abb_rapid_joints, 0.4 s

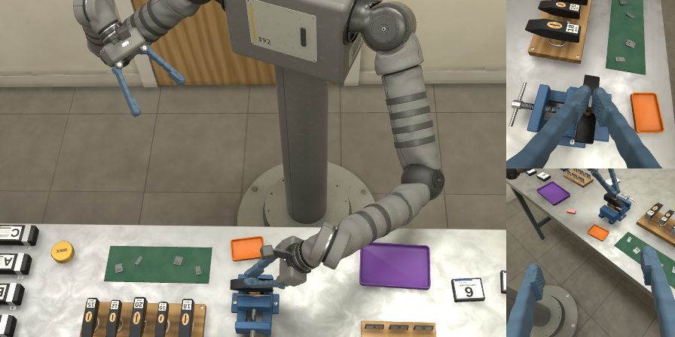R joints 21 41 22 142 -122 127 -58, 356 -214 328, 32 73 -60, 94 -33 10, 124. L joints 39 32 -27 92 -134 93 -66, 622 137 123, 27 -66 -71, -93 -37 0, 2. Camera 1155 525 1616, -46 -29 -84, -42 90 -8
T_ROB_R: MoveAbsJ [21.4,41.5,22.0,141.7,-122.0,127.2,-58.5], vmax, fine, tool0;
T_ROB_R: g_MoveTo 124.0;
T_ROB_L: MoveAbsJ [39.5,31.5,-27.4,91.8,-134.0,93.4,-66.5], vmax, fine, tool0;
T_ROB_L: g_MoveTo 2.1;

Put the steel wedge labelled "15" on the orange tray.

T_ROB_L: MoveAbsJ [41.0,31.8,-26.8,93.0,-134.6,96.1,-65.8], vmax, fine, tool0;
T_ROB_L: g_MoveTo 0.0;
